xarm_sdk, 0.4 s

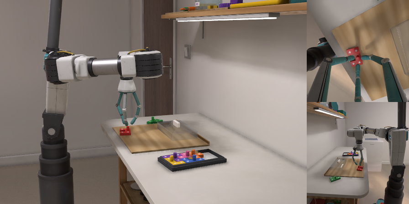R 346 -39 62, 0 0 -100, 67 -75 0, 26, tips 0 -20 200, 16 9 200, -16 10 200. Camera 201 -1790 506, 15 97 -19, 99 -15 -1
arm.set_servo_cartesian([346.1, -39.2, 61.8, 180.0, -0.2, 41.8])
arm.set_gripper_position(124)
arm.move_thumb(0.0, -19.6, 199.5)
arm.move_index(16.5, 9.3, 199.8)
arm.move_middle(-16.4, 9.7, 199.8)

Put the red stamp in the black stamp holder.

arm.set_servo_cartesian([346.4, -39.0, 48.2, 180.0, -0.3, 41.8])
arm.set_gripper_position(99)
arm.move_thumb(0.0, -16.1, 199.0)
arm.move_index(13.0, 7.3, 198.8)
arm.move_middle(-12.9, 7.7, 198.8)
